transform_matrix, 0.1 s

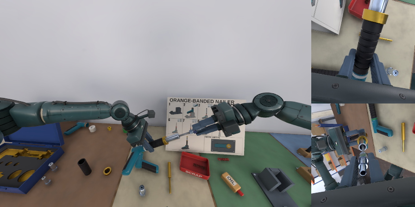R 414 -119 253, 0 84 -54, 0 -54 -84, 21. L 414 53 144, -1 -52 -85, -100 1 0, 29. Base. Camera 120 8 527, 86 8 -50, 9 -100 0
right matrix: 1.000 0.001 -0.003 0.414 0.003 -0.542 0.841 -0.119 -0.001 -0.841 -0.542 0.253; gripper: 0.021
left matrix: -0.002 -1.000 -0.006 0.414 -0.853 0.005 -0.522 0.053 0.522 0.004 -0.853 0.144; gripper: 0.029
base: 0.000 0.000 0.000

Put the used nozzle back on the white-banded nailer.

right matrix: 1.000 0.001 -0.003 0.414 0.003 -0.541 0.841 -0.114 -0.001 -0.841 -0.541 0.251; gripper: 0.000
left matrix: -0.001 -1.000 -0.008 0.414 -0.853 0.005 -0.521 0.054 0.521 0.006 -0.853 0.145; gripper: 0.000
